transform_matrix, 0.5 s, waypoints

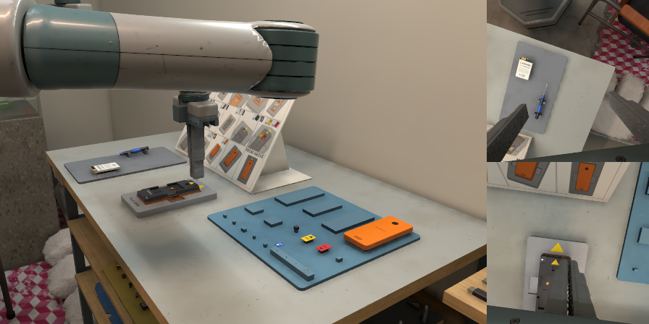R 550 -271 63, 0 0 -100, -47 -88 0, 3. L 612 167 258, 0 0 -100, 0 100 0, 128. Base. Camera -183 -811 402, 82 47 -33, 50 -87 0
right matrix: 0.884 -0.468 -0.004 0.550 -0.468 -0.884 -0.003 -0.271 -0.002 0.004 -1.000 0.063; gripper: 0.003
left matrix: -1.000 -0.001 -0.002 0.612 -0.001 1.000 0.001 0.167 0.002 0.001 -1.000 0.258; gripper: 0.128
base: 0.000 0.000 0.000

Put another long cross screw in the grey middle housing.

right matrix: 0.884 -0.467 0.001 0.550 -0.467 -0.884 0.000 -0.272 0.001 -0.001 -1.000 0.055; gripper: 0.000
left matrix: -1.000 -0.001 -0.001 0.612 -0.001 1.000 0.001 0.167 0.001 0.001 -1.000 0.259
